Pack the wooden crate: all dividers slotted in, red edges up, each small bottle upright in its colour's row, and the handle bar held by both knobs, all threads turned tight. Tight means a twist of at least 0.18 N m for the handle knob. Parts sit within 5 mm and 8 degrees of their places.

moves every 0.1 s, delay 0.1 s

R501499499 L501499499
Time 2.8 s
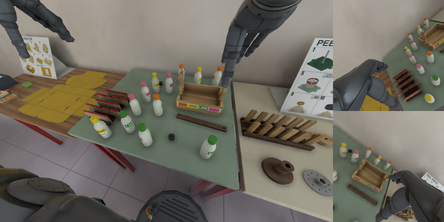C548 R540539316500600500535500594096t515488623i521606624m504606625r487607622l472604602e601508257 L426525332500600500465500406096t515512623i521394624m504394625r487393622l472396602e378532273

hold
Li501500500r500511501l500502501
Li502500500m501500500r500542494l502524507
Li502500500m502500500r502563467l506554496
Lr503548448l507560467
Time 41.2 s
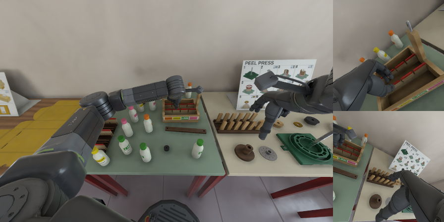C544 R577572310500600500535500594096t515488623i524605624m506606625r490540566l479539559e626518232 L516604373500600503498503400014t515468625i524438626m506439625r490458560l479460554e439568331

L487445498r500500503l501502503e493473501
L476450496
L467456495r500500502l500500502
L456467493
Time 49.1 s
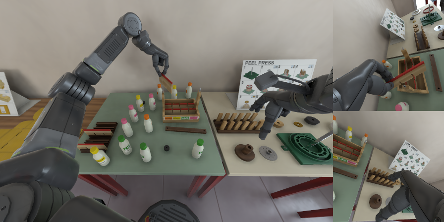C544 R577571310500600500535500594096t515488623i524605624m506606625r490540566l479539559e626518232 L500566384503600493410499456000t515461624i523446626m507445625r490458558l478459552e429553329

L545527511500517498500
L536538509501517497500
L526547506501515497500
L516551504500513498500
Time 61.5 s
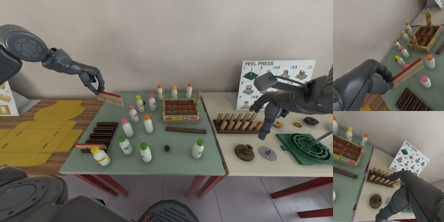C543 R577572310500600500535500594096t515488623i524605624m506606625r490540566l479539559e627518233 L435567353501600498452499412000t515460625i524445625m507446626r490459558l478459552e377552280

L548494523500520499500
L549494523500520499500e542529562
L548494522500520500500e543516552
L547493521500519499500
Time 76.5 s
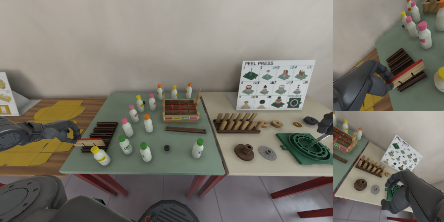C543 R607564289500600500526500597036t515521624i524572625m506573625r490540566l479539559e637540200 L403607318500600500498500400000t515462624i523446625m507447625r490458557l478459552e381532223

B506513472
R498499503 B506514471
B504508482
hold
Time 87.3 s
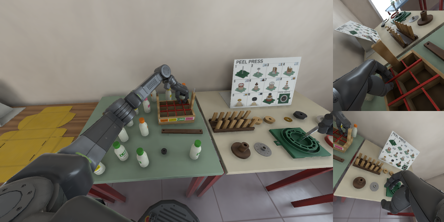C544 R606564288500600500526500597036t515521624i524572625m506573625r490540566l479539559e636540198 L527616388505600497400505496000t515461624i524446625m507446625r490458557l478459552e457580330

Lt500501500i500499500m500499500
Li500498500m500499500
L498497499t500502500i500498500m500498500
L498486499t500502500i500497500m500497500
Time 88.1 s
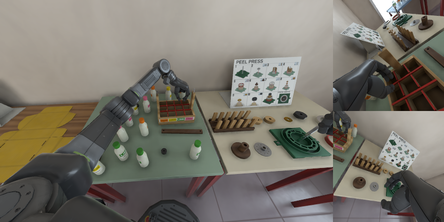C544 R606564288500600500526500597036t515521624i524572625m506573625r490540566l479539559e636540198 L524602386505600498400505491014t515467624i524439625m507438626r490460560l478459554e451577330

L476465466499485501500t500510500i500490500m500490500r500500504l501502503
L472481460499482501500t500511500i499490500m500490500r500499503l501501503
L471491458499481501500t500507500r500500502
L469498460499481501500i500498500r500500502
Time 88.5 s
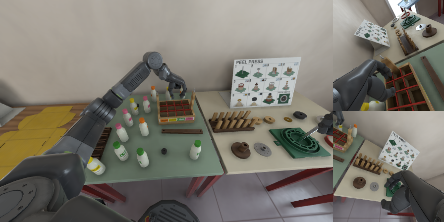C544 R606564288500600500526500597036t515521624i524572625m506573625r490540566l479539559e637540199 L514593371504600499405504468034t515478624i523429625m507428626r490460565l479462558e432580327

L467500464499481501500l500499501
L466501469499481501500
L464502474498481501500
L462502480499481501500
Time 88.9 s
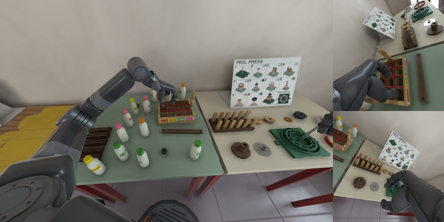C543 R606564288500600500526500597036t515521624i524572625m506573625r490540566l479539559e637540199 L501593358503600499418502443036t515479624i524428625m507428626r490460566l479461559e414581319

L460502484499481501500
L458502488499481501500
L457502492499481501500
L456502497500481501500
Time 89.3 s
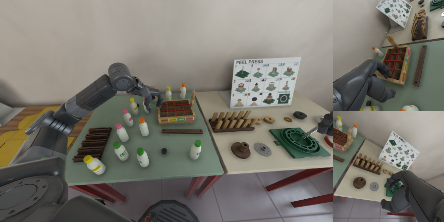C543 R606564288500600500526500597036t515521624i524572625m506573625r490540566l479539559e637540199 L484594352503600500436501423036t515479624i524428625m507428626r490460566l479461559e399578309

L454502501500481502500
L453501505500481502500
L452501508500481501500
L452502510500481501500
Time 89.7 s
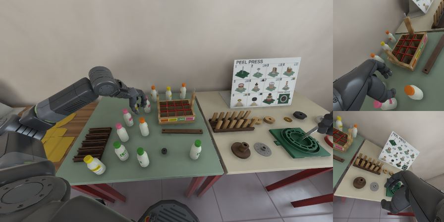C543 R606564288500600500526500597036t515521624i524572625m506573625r490540566l479539559e637540199 L464595354501600500460501408036t515479624i524428625m507428626r490460566l479461559e386570297

L453502511500482501500
L462503509500485501500
L474503507500490500500
L487502504500495500500
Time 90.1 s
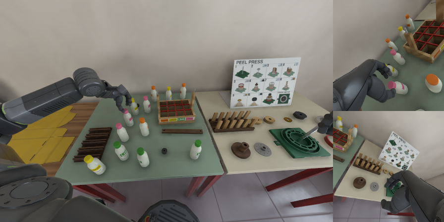C543 R606564288500600500526500597036t515521624i524572625m506573625r490540566l479539559e637540199 L450596357500600500479500402036t515479624i524428625m507428626r490460566l479461559e381562289

hold
hold
L501500500
R499500501 L501501500
R490500503500499500500 L502506500
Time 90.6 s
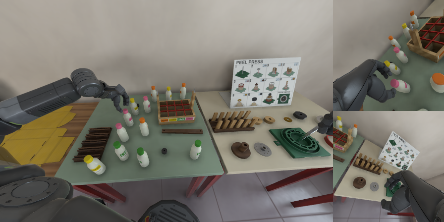C543 R606564288500600500526500597036t515521624i524572625m506573625r490540566l479539559e637540199 L447597358500600500481501402036t515479624i524428625m507428626r490460566l479461559e380559287

R478500507500497500500 L502512501499500501500t500497500i500503500m500504500
R463503511500495500500 L501515501t500495500i500505500m500506500
R453506514500493500500 L500514501t500495500i500505500m500506500
R448508515500493500500e492470533 L500508501t500496500i500505500m500506499
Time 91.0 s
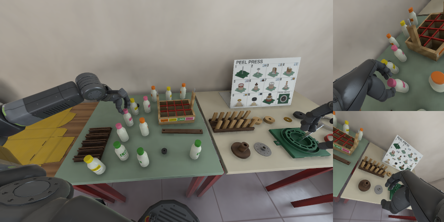C543 R593565292500600500520500598036t515521624i524572625m506573625r490540566l479539559e636533207 L448602358499600500482499402027t515475624i524433625m507433626r490460566l479461559e380561287

R447508516500493500500e488467537 Lt500496500i500505500m500506500
R448509515500493500500e485469540 L501500500t500496500i500505500m500506500
R448509515500493501500e483474543 Lt500501500i500505500m499500500
R448508515500493501500e480475544 Lt500499500i500501500m500502499
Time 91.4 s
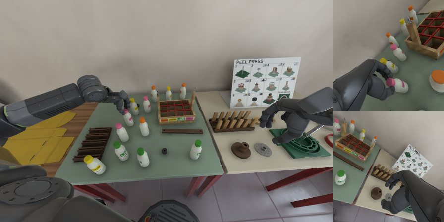C543 R574569298501600500511500599036t515521624i524572625m506573625r490540566l479539559e632523219 L448603358499600500482500402020t515473625i524437626m507438626r490460566l479461559e380561287

R449509515500493501500e476478545 Lt501493498i499502499m500504498r500500499
R449510515500493501500e472480545 Lt501489498i499502499m500505499r500500497l500500497
R451513514501493500500 Li499503499l501500497
R453520513501493500500 Li499504499m500505498r500500497
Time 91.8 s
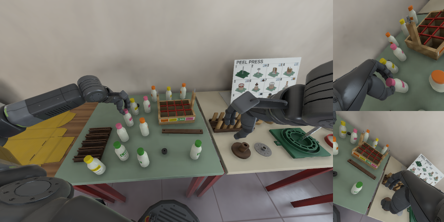C544 R549574305501600500500500600036t515521624i524572625m506573625r490540566l479539559e618511243 L448603358499600500481499402018t515471624i524438625m506438626r490460564l479461557e380561287

R459529512501494501500 L501498500t500492498r500500497l501499498
R469539509500496501500 L503487499l500500498
R480545506500497501500e482514535 L507473499r500500497l500500498
R490539502 L518462498501499500500t500491498m499505498l500500498e513514521
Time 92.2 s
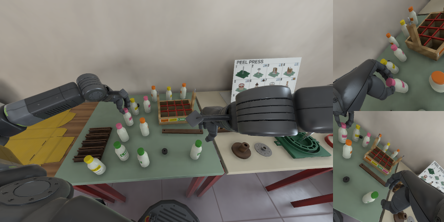C544 R535589309500600499493501600036t515521624i524572625m506573625r490540566l479539559e609514260 L449599358499600500481499402018t515472625i523438625m507438626r490460561l479460554e381562289

R497528500 L531460497500497500500t500490497r500500497l500499498e524524537
R500516499 L545469495500496500500t501489497i500505498m499506498l500499498
L553480496500496500500t501488497r499499498
L557488498500496501500l500499499
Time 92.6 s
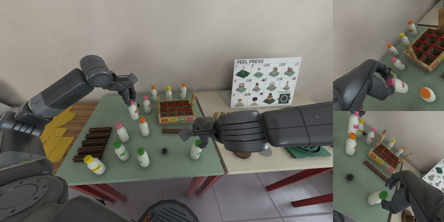C544 R534597309500600500493500600036t515521624i524572625m506573625r490540566l479539559e607518264 L462587357500600500486500401018t515471624i524438625m506439626r491460558l479459552e390569301

L557490500500495501500i499505499r500499499l500499499e555502545
L558491503500495500500r500499499e550485538
L557490506500495500500e544474531
L556490509500495500500e545470527
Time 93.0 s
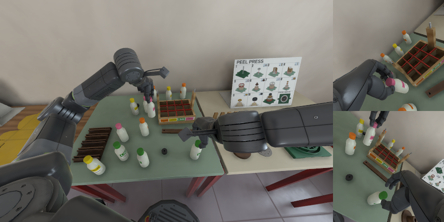C544 R534597309500600500493500600036t515521624i524572625m506573625r490540566l479539559e607518264 L486583358499600500492500400017t515471624i524438625m506438626r490458557l478458551e412571320

L555490513500495500500m500507497r500498499e545467522
L554491516500496500500e546467517
L553490519501496499500e549474513
L552490522501495499500
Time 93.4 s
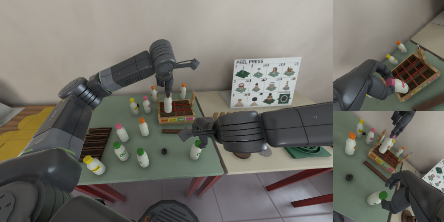C544 R534597309500600500493500600036t515521624i524572625m506573625r490540566l479539559e606518264 L508580364499600499499499400017t515471624i524438625m506438626r490457556l478458551e431558330

L551492524501495499500
L548499526501496500500
L543507525501497500500
L528516516501498499500
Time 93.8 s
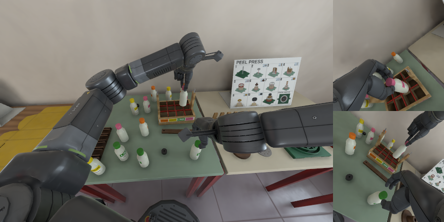C544 R534597309500600500493500600036t515521624i524572625m506573625r490540566l479539559e606518264 L530579376498600499506500400017t515471624i524438625m506439626r490457556l478458551e458553332

L514521507
L503516502500499499500
hold
hold
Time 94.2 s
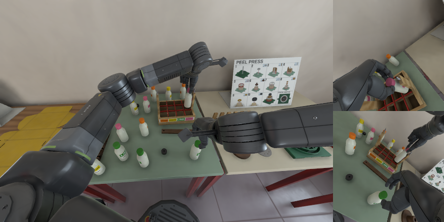C544 R534597309500600500493500600036t515521624i524572625m506573625r490540566l479539559e606518264 L534586378499600500508500400017t515471624i524438625m506439626r490457556l478458551e462556332

hold
hold
hold
R500499498
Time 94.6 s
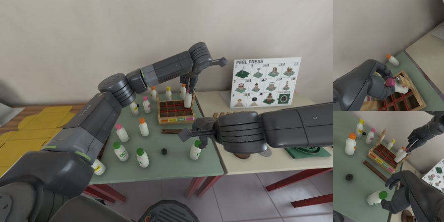C544 R534597309500600500493500600036t515521624i524572625m506573625r490540566l479539559e606518264 L534586378499600500508500400017t515471624i524438625m506439626r490457556l478458551e462556332

L500499499
R499498498
hold
Lt500489497i498506498
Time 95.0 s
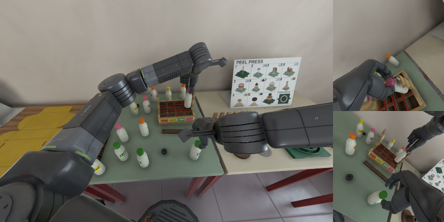C544 R534597309500600500493500600036t515521624i524572625m506573625r490540566l479539559e606518264 L534586378499600500508500400017t515471624i524438625m506439626r490457556l478458551e462556332

hold
R501503499 L499500498
R502509500 L498502497502501499500
R502514500500499500500t500504500i500496500m500495500 L497506497e492503501
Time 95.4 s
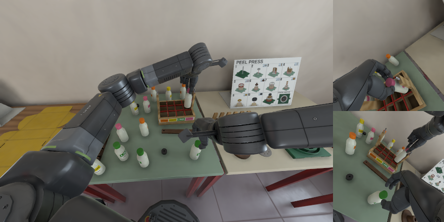C544 R534598309500600500493500600036t515521624i524572625m506573625r490540566l479539559e606518264 L534586378500600500508500400017t515471624i523438625m506439626r490457556l478458551e462556332

R500514500 L498512498501500499500e495504501
R499511499t500504500i500496500m500495500 L499519499
R500505499t500503500i500496500m500495500 L500527499
Rt500503500i500496500m500495500 L500528499
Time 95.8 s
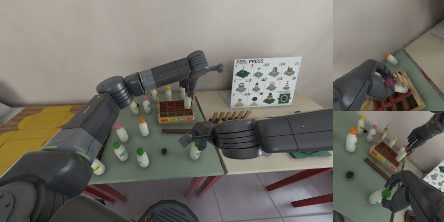C544 R534603309500600500492500600027t515525624i524568625m506567625r490540566l479539559e607521266 L533592378501600501507501400017t515471624i523438625m506439626r490457556l478458551e459558332

Rt500503500i500496500m500495500 L500522499
Rt500503500i500496500m500495500 L500513499t500494499i500503499m500503499
Rt500501500i500496500m500499499 L499506499t499500500i500501500m500501500
Rt500499500i500495500m500500499 Lt500501500i500499500m500499500
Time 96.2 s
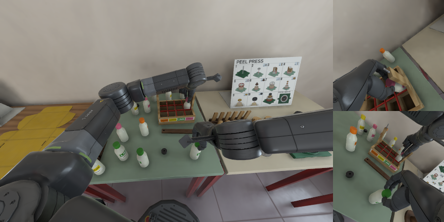C544 R534603309500600500492500600020t515527624i524562625m506562626r490540566l479539559e607522267 L533601378501600501507501400019t514472625i524438625m506438626r490457556l478458551e458564332

Rt500504499i500499500m500497499 Lt500501500i500498500m500498500
Rt501510498i499498499m500495499r500500498l500501498 L500493499t500502500i500497500m500497500
R500500499t500508498i499500499m500496499r500500497l501500497 L500482499t500502500i500497500m500497500
R499493500t500508499i499498499r500500497l501500497 L493475504500503500500t500504500i499495500m500495500
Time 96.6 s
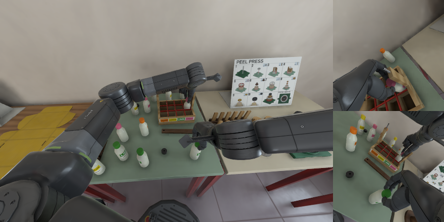C544 R534603309500600500492500600019t515528624i524562625m506561625r490540565l479539558e607522267 L533600378501600501507501400023t514474625i524435625m506436626r490457556l478458551e458564332

R499480502t500508498i500497499m500496498r500500497l501500498 L479478513500509500500t501505500i500493500m500492500r500501502l500501501
R497466511i500496499m500495498r500500497l500500498 L466486522500514500500r500502506l500502505e463494500
R494458523r500500497l500500498 L460495526500516500500r500502504l500501504e459498498
R492462537t500509498i499496499m500494498r500500497l500500498 L458500527500517500500r500502506l500501503e460502496
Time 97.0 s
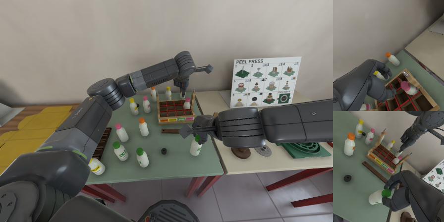C544 R534594312500600500492500600018t515529624i524562625m506561625r490540561l479539555e606518264 L524593384501600501493501400035t515479625i523428625m506428626r490458560l478460554e450561333

R491474547t501510498i499495499r500501497l500501498 L458503528500517500500r500501505l501502503e463505495
R490483554t501511497l500501498 L458502529500518500500m501500499l501501503e467504494
R490487555r499501498l500501498 L458503528500518500500e472503494
R490487555r499501498 L458501528500518500500r500500501l500500501
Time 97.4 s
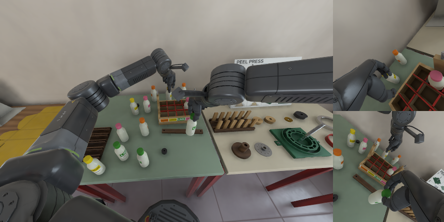C544 R529583335500600499492501600018t516529624i524562626m506561625r490541557l479541552e598516270 L505594398500600500465500406036t515479625i524428625m506427625r490460565l479461558e433562330

R490489554 L458502527500517500500l500500501
R490489555i499495498r500502499l500501499e468514525 L459501527501517500500l500500501
R490489555e464514524 L460502526501517500500
R490492555e462520524 L466503522500515500500
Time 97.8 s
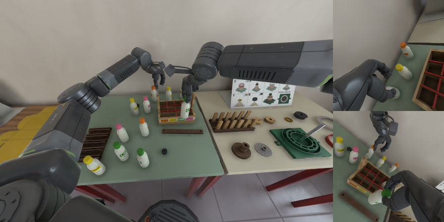C544 R526580355500600499492501600018t516529624i524562625m506561625r490543556l478541551e589520277 L490595408501600500446500416036t515479625i524428625m507427625r490460566l479461559e428563328

R491498553502500500500e463535527 L475503516500511501500
R493509542e470541523 L486503509501507501500
R498520523e482535516 Le503501501
R500519507e493523508 Le501501501
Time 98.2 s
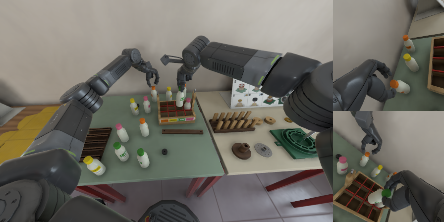C544 R522583376500600499492501600018t516529624i524562625m506561625r490543556l478542551e574536288 L480597414501600500435500424036t515479625i524428625m507427625r490460566l479461559e430563328

R501510500
L500497498500500500500
hold
hold
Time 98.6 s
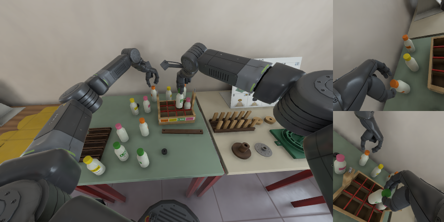C544 R522585376500600500492500600018t516529624i524562625m506561625r490543556l478542551e574538289 L480597414500600500435500424036t515479625i524428625m507427625r490460566l479461559e430562329

R501502499500501499500t500510498m499493497 L501505499
R501506499500501498500e496510503 L501511498t500496500i500503500m500502500
R501511499e498516504 L500514498t500494500i500505500m500504500
R501516499e500518504 L500511499i500505500m500504500
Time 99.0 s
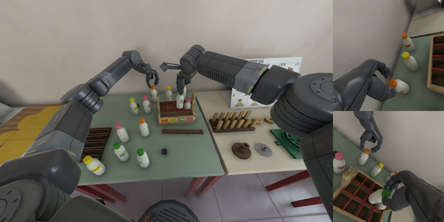C544 R522588377502600500492500600018t516528624i524562625m506561625r490543556l478542551e574541290 L480601414500600500435500424031t515476625i524431626m507429625r490460566l479461559e429564328

R502522498e502518503 L500506499t500495500i500505500m500504500
R501528498e501522503 Lt500495500i500505500m500504500
R500525498e500523503 Lt500495500i500505500m500504500
R500518498t500508498i500497499m500496498e500520502 Lt499500500i500501500m500504501
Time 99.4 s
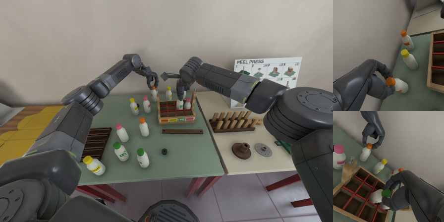C544 R522598377502600500493500600018t516528624i524562625m505561625r490543556l478542551e575547291 L480603415500600500435500424022t515471625i524435626m507434625r490460566l479461559e429566328

R501510498t500503500i500499500m500498500e498509502 Lm500504500
Rt500499500i500501500m500501500e498503501 Lt500501499m500505500
Rt500499500i500501500m500501500 L501499498t501495499i500503499m500501499
R500498498500501500500t500498500i500502500m500502500 Lt501490498i500505499m499502499r500500499l500499499
